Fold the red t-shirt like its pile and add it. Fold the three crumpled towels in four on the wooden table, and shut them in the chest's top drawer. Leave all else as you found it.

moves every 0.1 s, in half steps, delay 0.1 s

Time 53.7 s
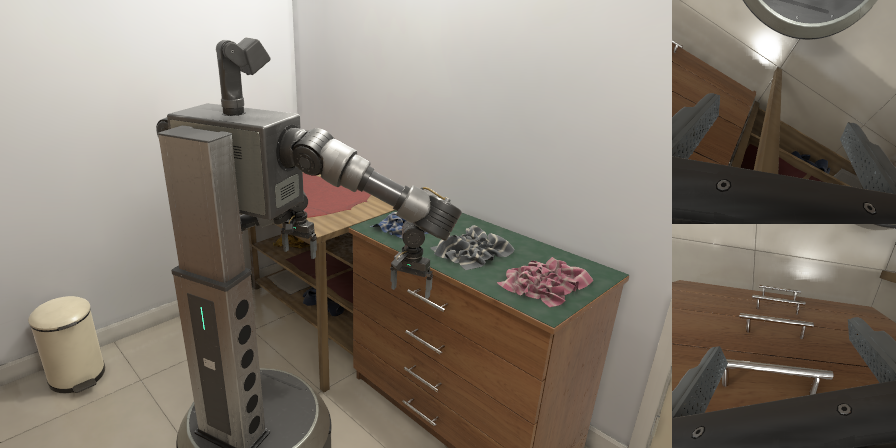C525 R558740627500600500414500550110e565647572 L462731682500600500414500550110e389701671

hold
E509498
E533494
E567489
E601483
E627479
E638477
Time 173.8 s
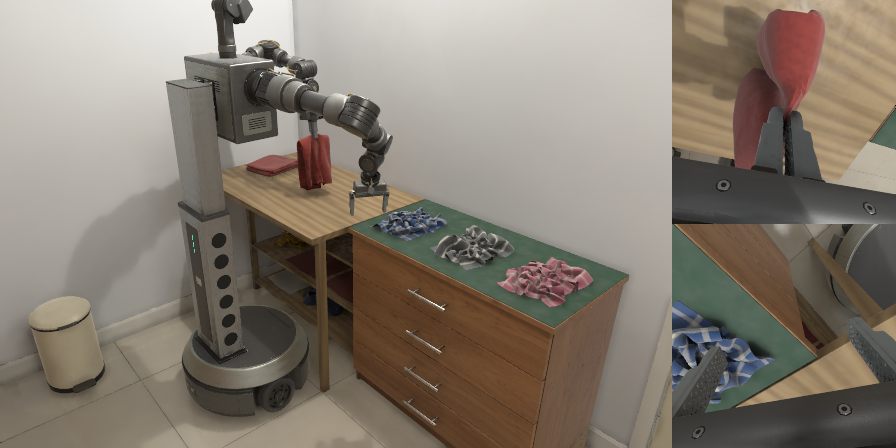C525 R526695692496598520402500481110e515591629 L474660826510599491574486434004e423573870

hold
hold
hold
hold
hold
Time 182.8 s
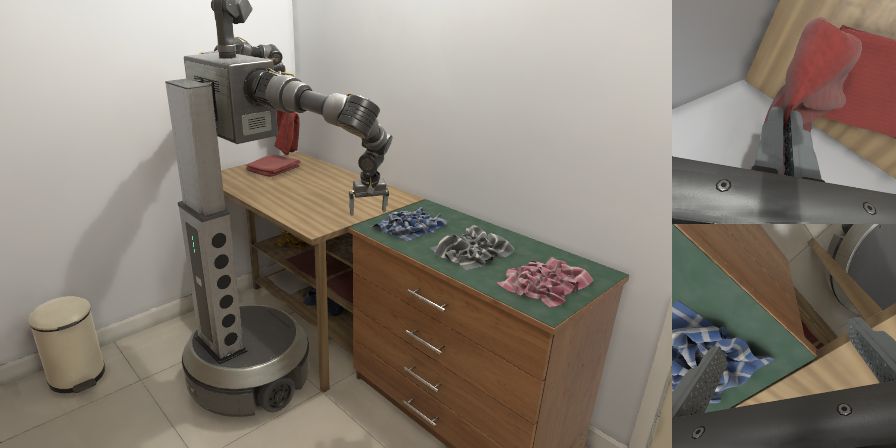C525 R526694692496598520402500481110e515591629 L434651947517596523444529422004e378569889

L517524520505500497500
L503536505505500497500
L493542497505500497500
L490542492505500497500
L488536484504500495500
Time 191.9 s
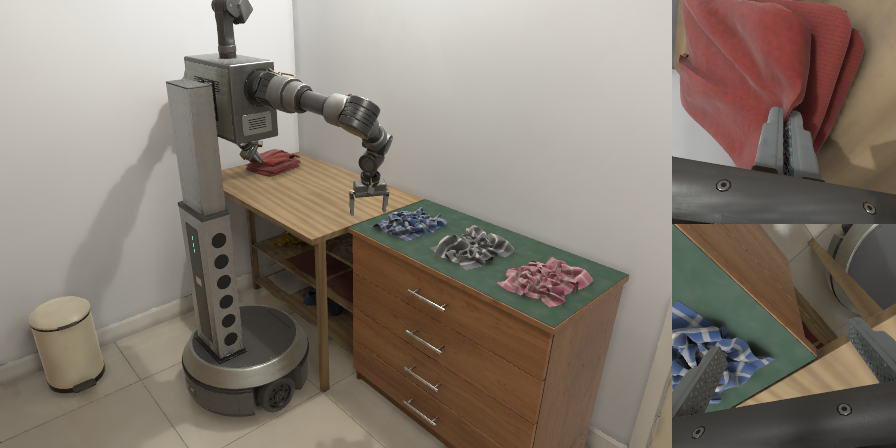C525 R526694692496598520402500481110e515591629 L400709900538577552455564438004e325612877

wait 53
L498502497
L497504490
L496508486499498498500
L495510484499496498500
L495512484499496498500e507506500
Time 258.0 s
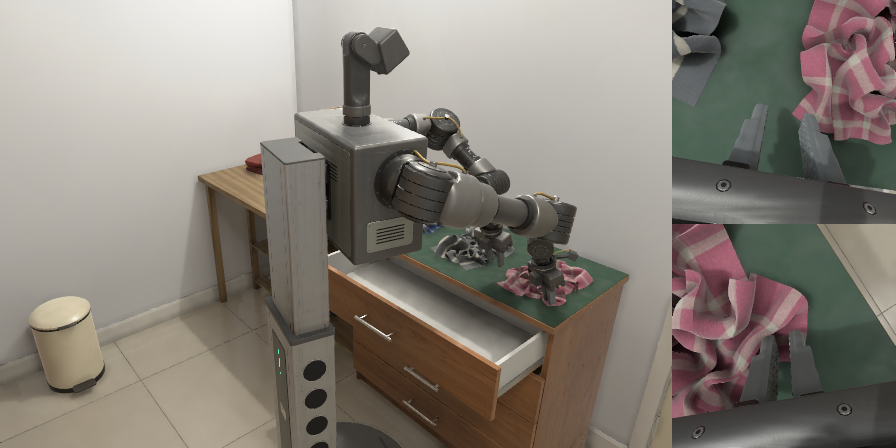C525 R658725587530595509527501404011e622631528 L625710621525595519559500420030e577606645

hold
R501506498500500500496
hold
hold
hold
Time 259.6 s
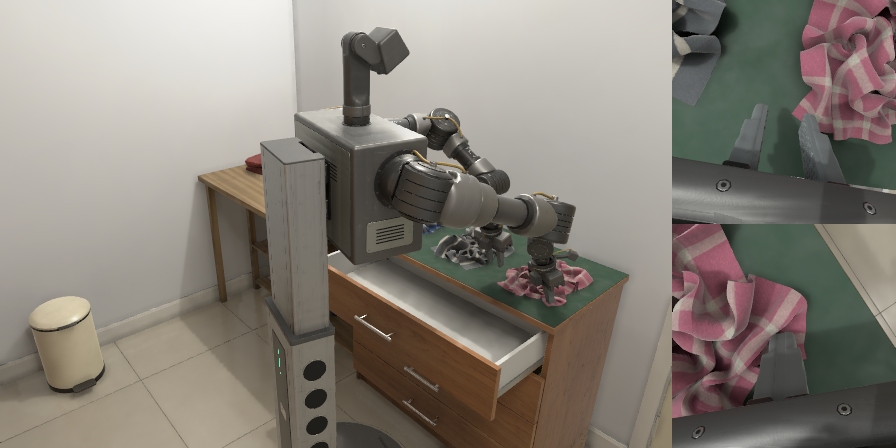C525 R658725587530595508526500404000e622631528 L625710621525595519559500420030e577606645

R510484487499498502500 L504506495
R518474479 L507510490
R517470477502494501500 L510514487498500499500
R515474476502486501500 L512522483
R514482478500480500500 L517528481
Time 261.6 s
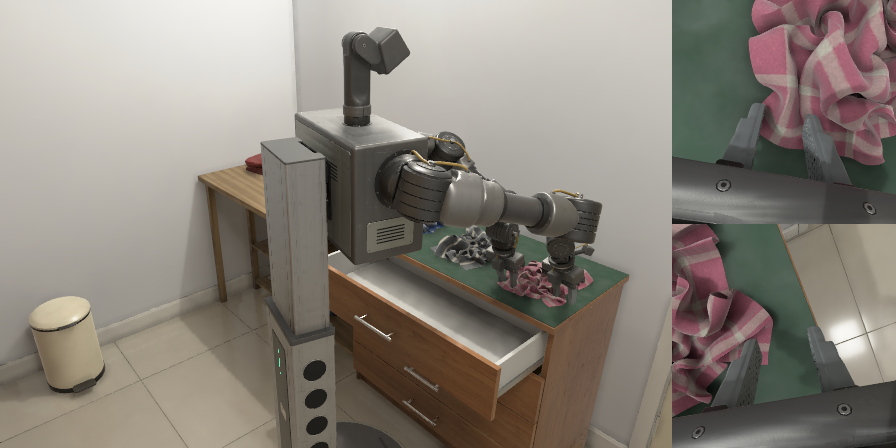C525 R664717578527595515548500412044e629624514 L634724613525595518559500420035e579620631

R500500500
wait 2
L500500500
L500502500
L500504500
L500506500
hold
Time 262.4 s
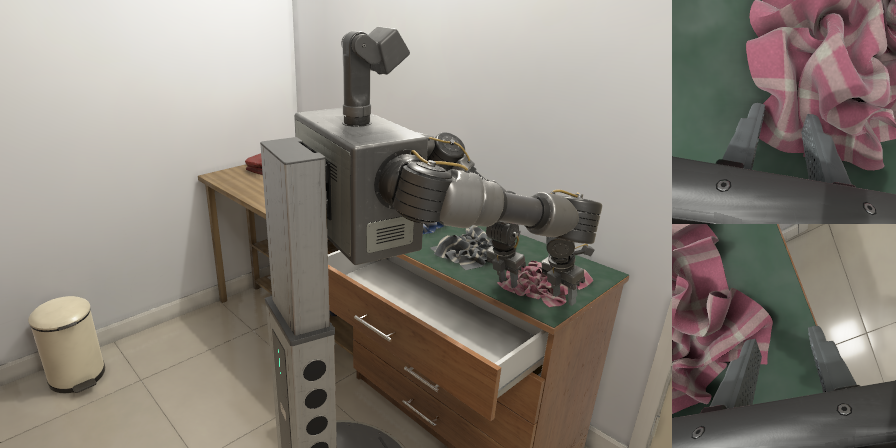C525 R664717578527595515548500412044e629624514 L634725613525595518559500420035e579621630

hold
hold
L500504500502500501500
hold
hold
hold
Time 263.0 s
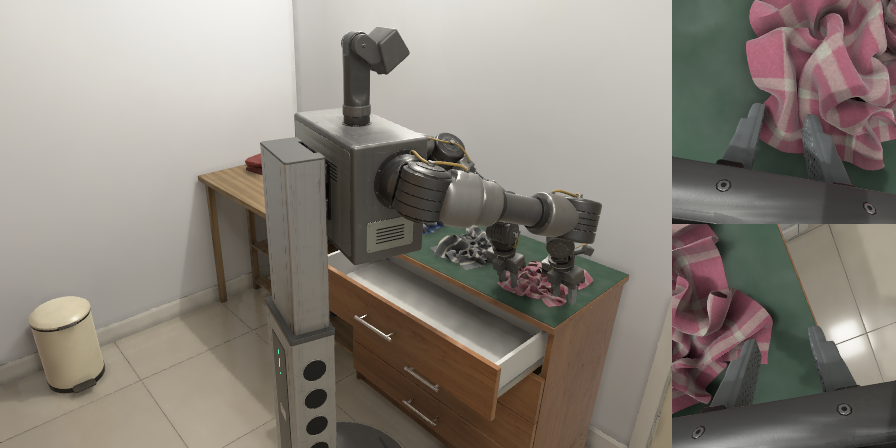C525 R664717578527595515548500412044e629624514 L634725613525595518559500420035e579621630

L500506500500500500496
hold
hold
L498506504501500503497
L498506504501500503490
hold
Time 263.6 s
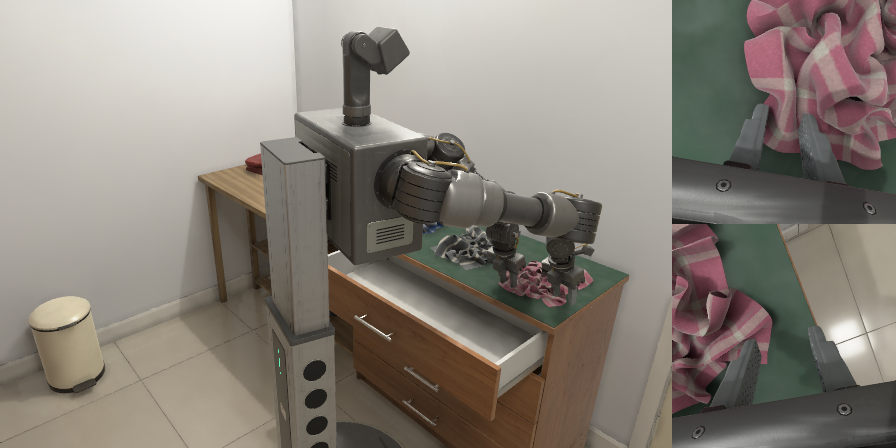C525 R664717578527595515548500412044e629624514 L635725612525595518559499419029e579621630

L497506503502498501504
hold
L497508503502500501497
hold
hold
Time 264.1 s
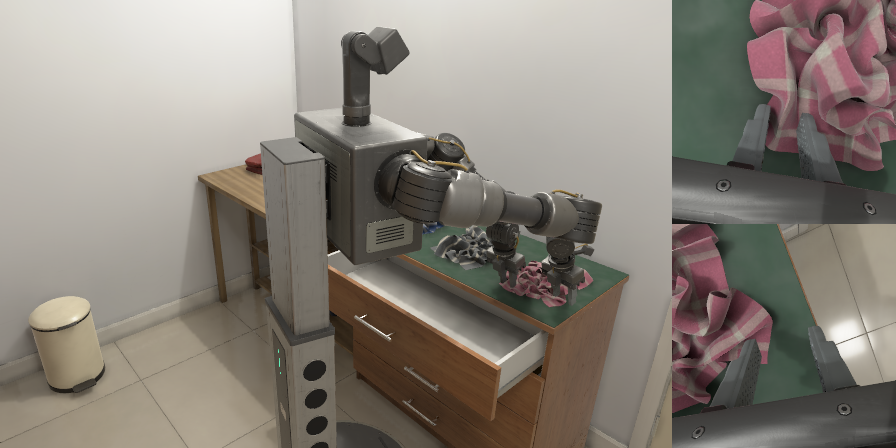C525 R664717578527595515548500412044e629624514 L634725613525595519560500420026e579621630

L499506502
L497506503501500503496
hold
L497508503
hold
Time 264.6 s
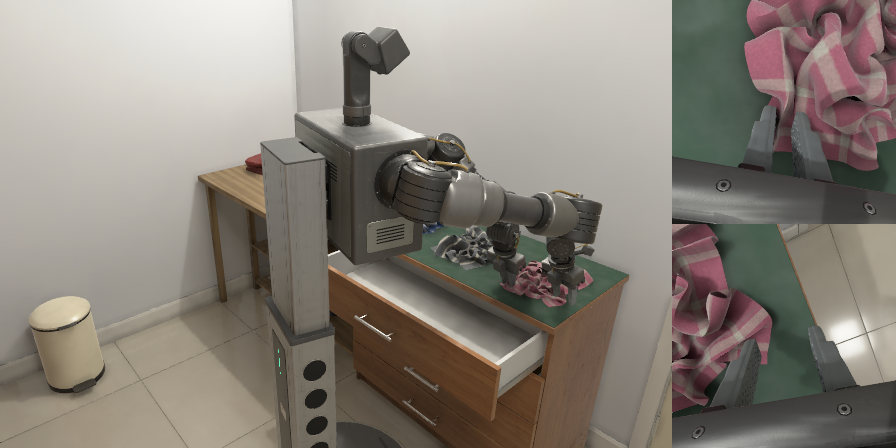C525 R664717578527595515548500412044e629624514 L635725612525595518559500420016e579621630

L497506503500500500495
hold
L496508505501500503497
hold
L497506503501500503497
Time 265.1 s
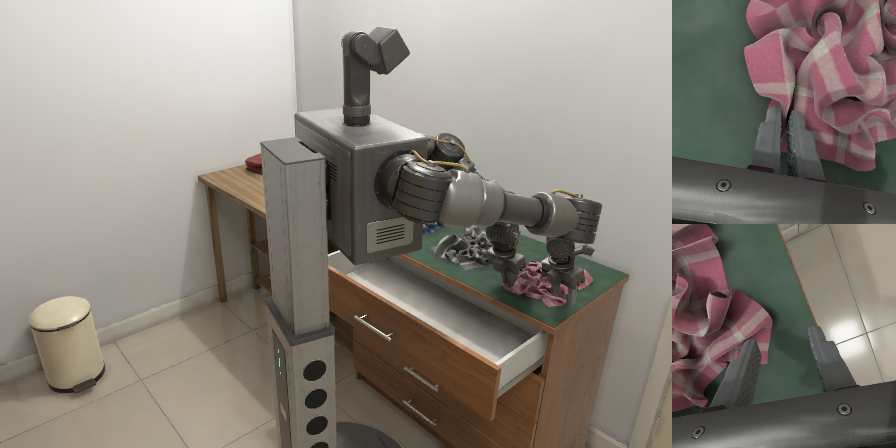C525 R664717578527595515548500412044e629624514 L635725612525595518559499420008e579621630

hold
L498508504502500501505
hold
L497508503501500503495
L499508502499500502500
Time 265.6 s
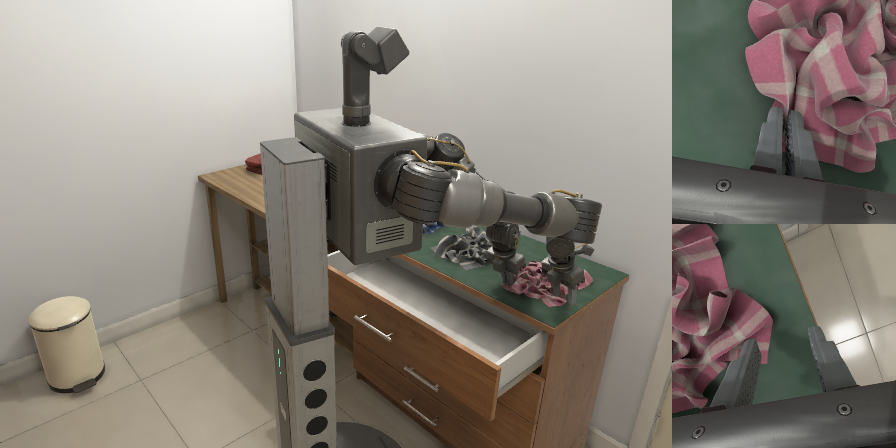C525 R664717578527595515548500412044e629624514 L634725613525595519559500420005e579621630

hold
hold
L497506503
hold
hold
L497508503
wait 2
R493506506500510500497 L492496509
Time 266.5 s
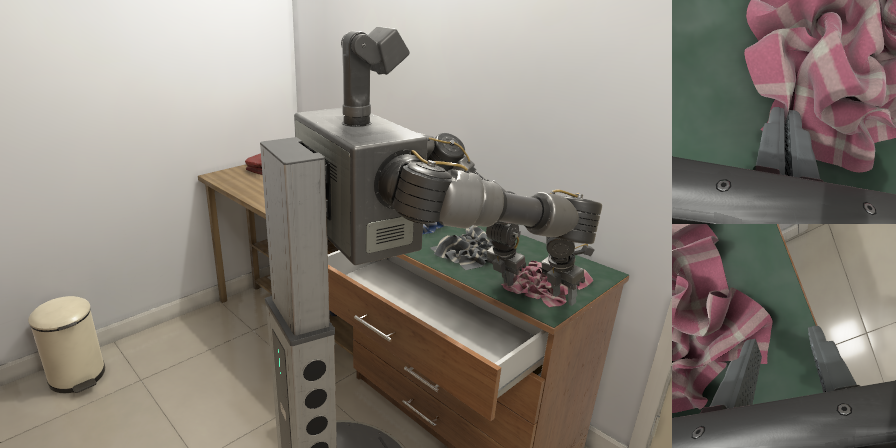C525 R664717578527595515548500412044e629624514 L634725612525595518559499420002e579621630

R484514511500518500494 L485486515
R482520512498524499500 L478474521
R483522508498524499500 L471466527
R489522504500516500500 L465466531
R495522502 L466472529
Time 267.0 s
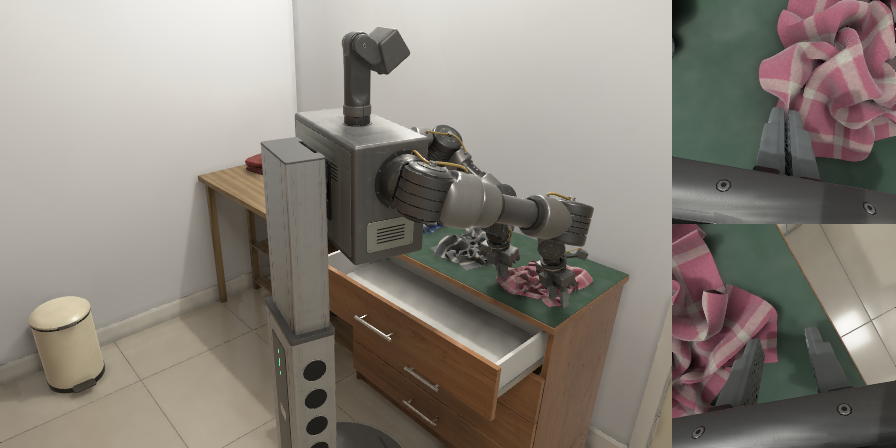C525 R661721580529595510533500406038e627628519 L629719617525595518559500419002e578617637

R500518500500502500500 L470482524
R501514498 L477488518
L487494510
hold
L500500500
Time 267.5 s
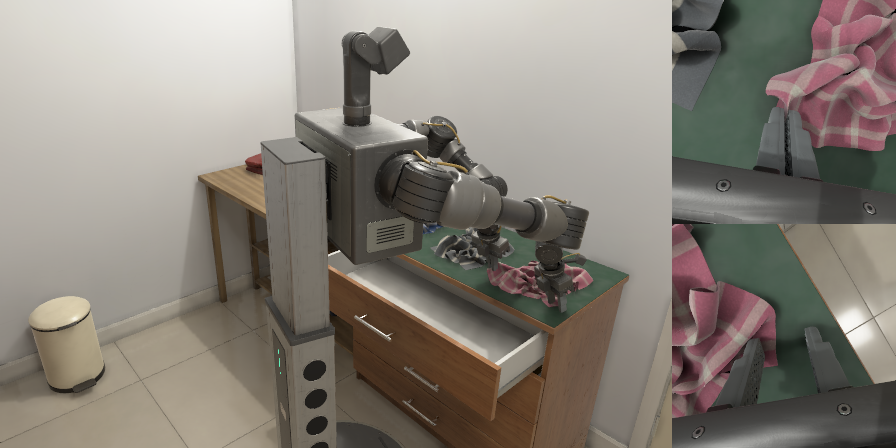C525 R661725580529595509532500405038e625630520 L624716622525595518559500419002e575612647

hold
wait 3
R500500500
R500502500
R500504500
R498504499
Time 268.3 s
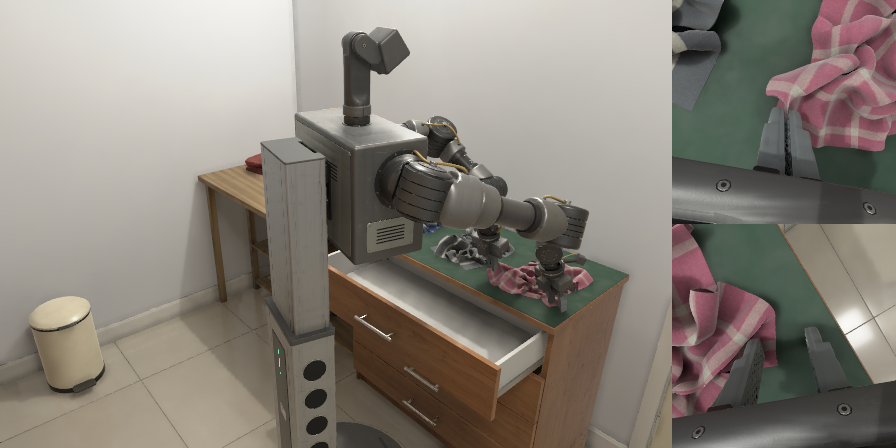C525 R661725580529595510532500405038e625630520 L624716622525595518559500420002e575612647

R494504493
R490504487
R488504482
R487504479
R485504478
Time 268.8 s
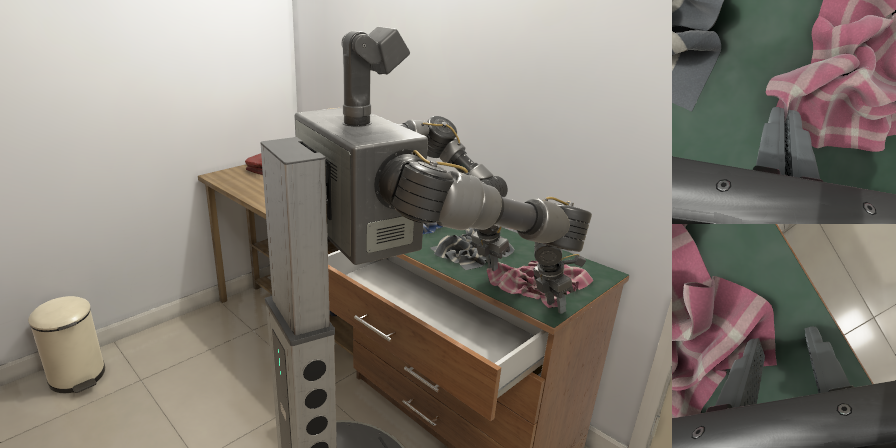C525 R659725578529595510532500405039e626631518 L624716622525595518559500420002e575612647

R485504478
R487504479
R487504479
hold
R495504491
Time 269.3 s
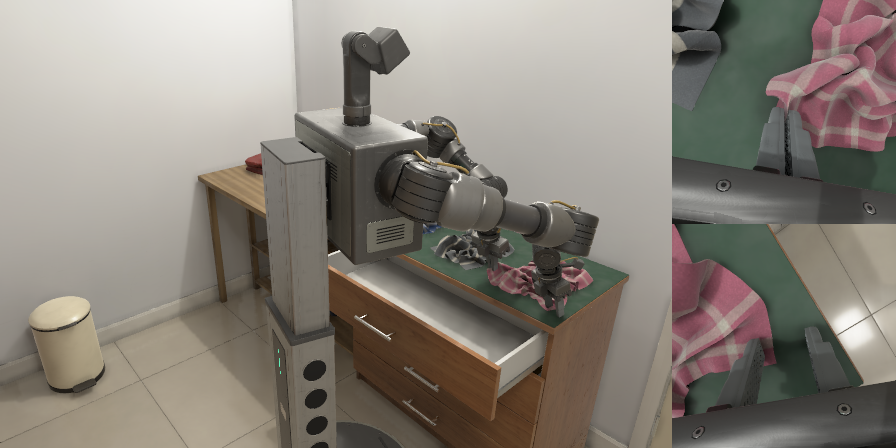C525 R656725574529595510531500405039e627631512 L624716622525595518559500420002e575612647

hold
hold
R499494497
R499488497
R497488503498500499500
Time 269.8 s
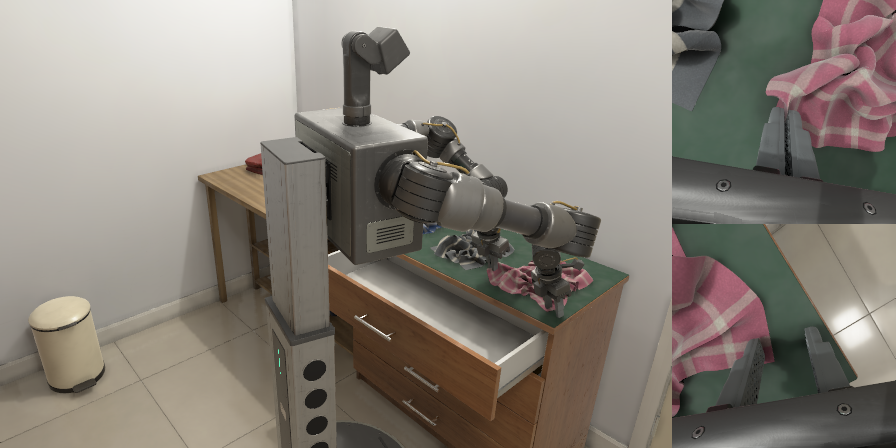C525 R656724573529595510532500405038e628631511 L624716622525595518559500420002e575612647

R493494510
R490498522
R488500532
R486500537
R489500536
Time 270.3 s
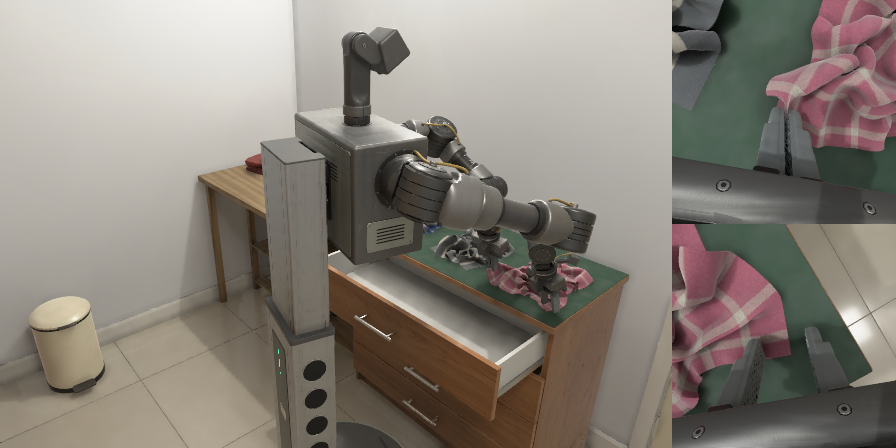C525 R654723578529595509532499405038e627630515 L624716622525595518559500420002e575612647

R494502530
R499504522
R505508513
R506512507
hold
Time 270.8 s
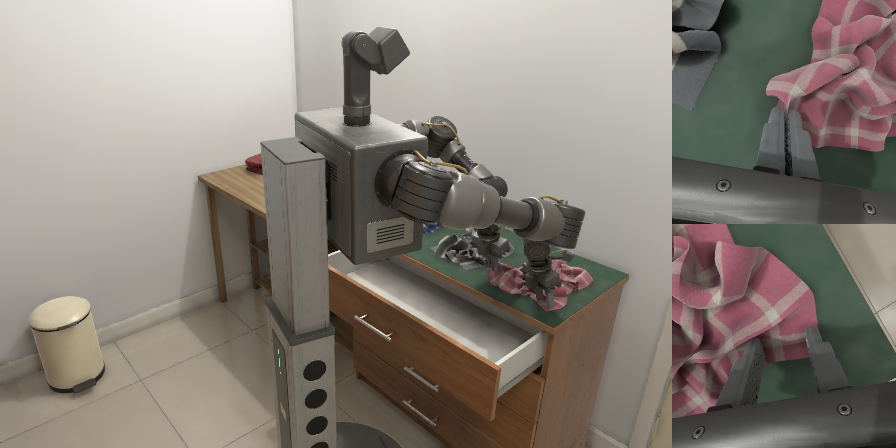C525 R653724584529595509532499405038e624631523 L624716622525595518559500420002e575612647

hold
hold
hold
hold
R500504500
hold
R500506500
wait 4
R500506500499498502495
hold
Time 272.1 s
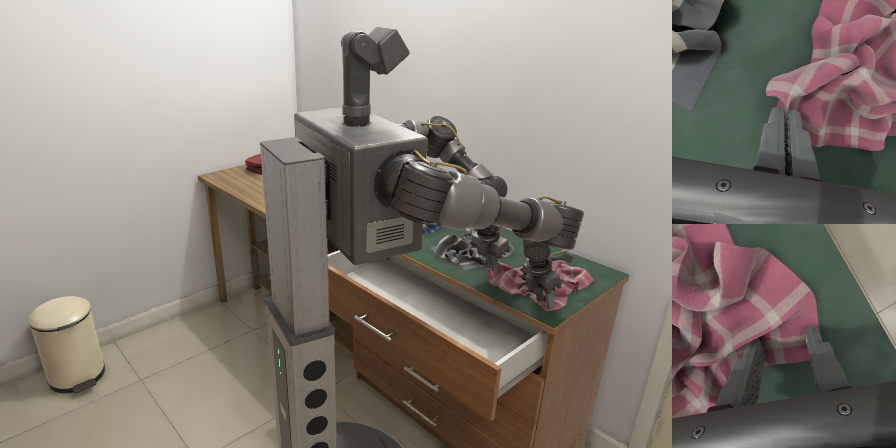C525 R654725584529595509532500405038e624632523 L624716622525595518559500420002e575612647

hold
R501506498498500499497
R501506498498500499494
hold
hold
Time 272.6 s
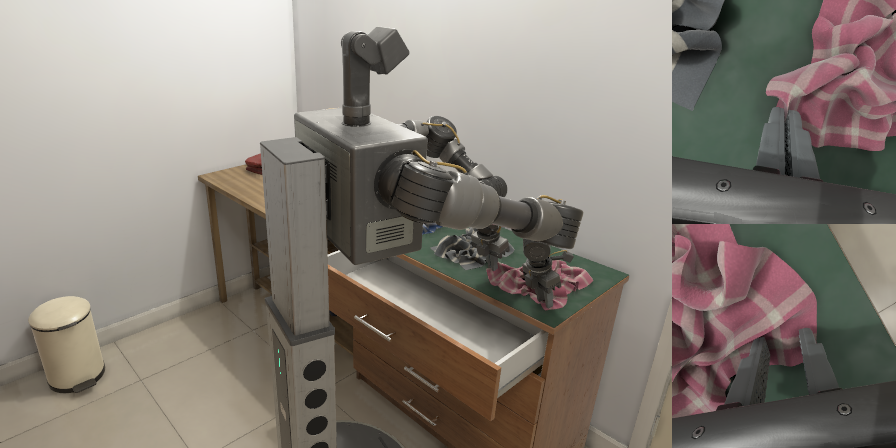C525 R653725584529595509532500405028e624632523 L623716622525595518559500420002e575612647

hold
R502508496500500500493
hold
R502506496
hold
R502508496498500499494
hold
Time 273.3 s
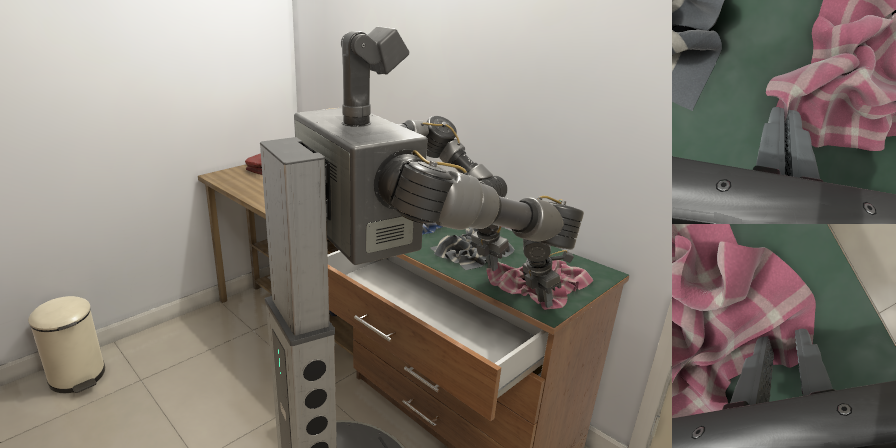C525 R653725584529595510532500405022e624632523 L624716622525595518559500420002e575612647

hold
R502506496
R502506496497500501494
R502508496
hold
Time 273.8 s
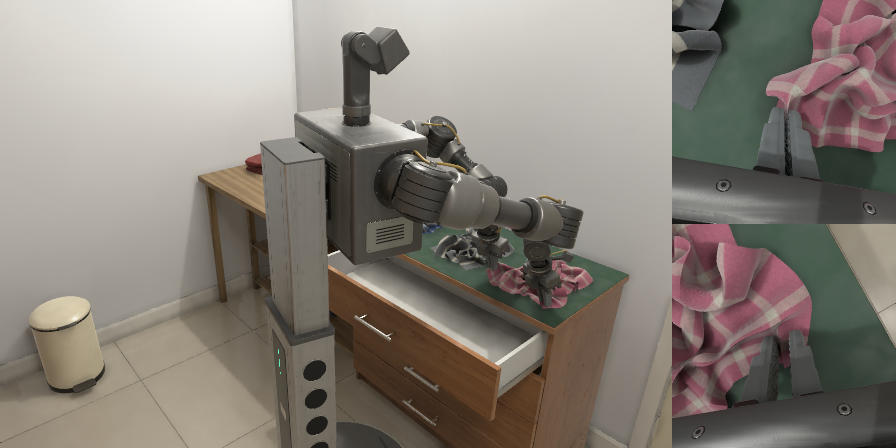C525 R654725584529595509532499405012e624632523 L624716622525595518559500420002e575612647

R500508496500500500500
R500506496500500500496
hold
R501508498
hold
